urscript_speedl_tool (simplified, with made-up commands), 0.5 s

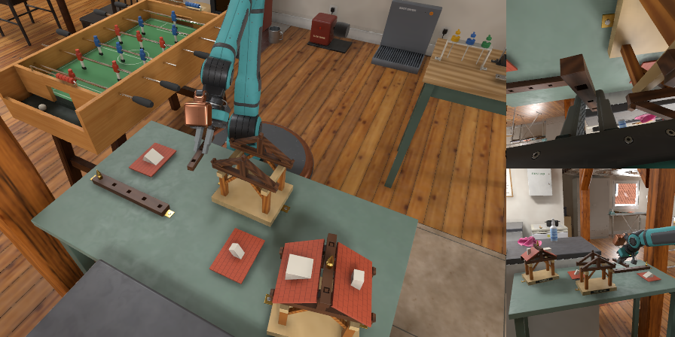R -154 686 753, -22 73 -65, 95 0 -32, 17. Camera 825, 0 71 70, 100 0 0

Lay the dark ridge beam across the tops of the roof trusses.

speedl(in_tool([-0.104, 0.173, -0.098, 0.12, 0.01, 0.12]), a=5)
rq_move(255)
